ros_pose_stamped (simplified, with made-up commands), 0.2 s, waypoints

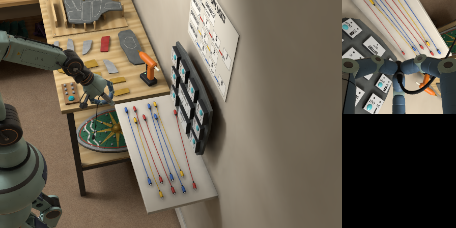R 382 15 1154, 50 -4 -86, -27 94 -20, 7, tips 0 -11 132, 10 5 132, -11 6 132. Base. Camera 168 -1186 2425, 24 63 -74, 95 -31 5
pose: {position: {x: 0.3817, y: 0.0151, z: 1.1536}, orientation: {x: -0.160, y: 0.952, z: -0.062, w: 0.255}}
gripper: {position: 0.0073}
thumb: {thumb_x: 0.0000, thumb_y: -0.0113, thumb_z: 0.1318}
index: {index_x: 0.0099, index_y: 0.0053, index_z: 0.1320}
middle: {middle_x: -0.0109, middle_y: 0.0060, middle_z: 0.1323}
base: {forward: 0.0000, left: 0.0000, turn_left: 0.000}

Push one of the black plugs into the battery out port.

pose: {position: {x: 0.4063, y: 0.0157, z: 1.1042}, orientation: {x: -0.230, y: 0.924, z: -0.077, w: 0.297}}
gripper: {position: 0.0041}
thumb: {thumb_x: 0.0000, thumb_y: 0.0044, thumb_z: 0.1203}
index: {index_x: -0.0119, index_y: -0.0069, index_z: 0.1124}
middle: {middle_x: 0.0110, middle_y: -0.0061, middle_z: 0.1125}
base: {forward: -0.0001, left: 0.0002, turn_left: 0.000}
